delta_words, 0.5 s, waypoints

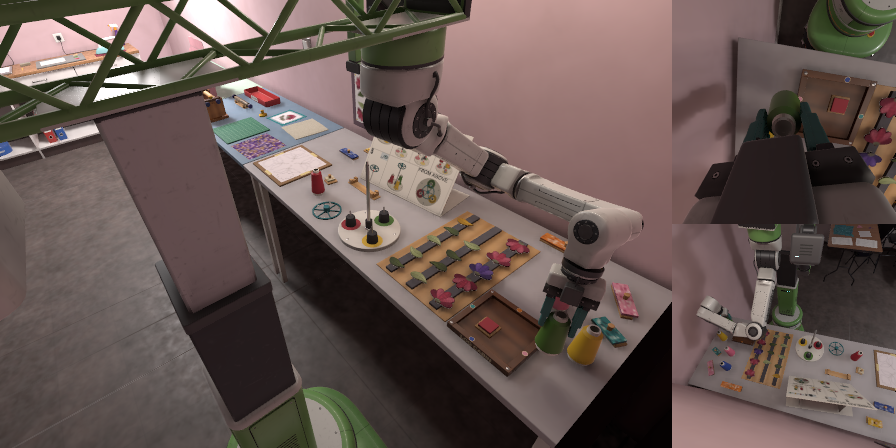R 417 682 489, -15 97 -21, -82 0 58, 46. Base. Camera 851, -5 61 79, 100 8 0

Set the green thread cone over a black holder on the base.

R left 54 up 27 away 183 tipaway 0 close 6 B500500500
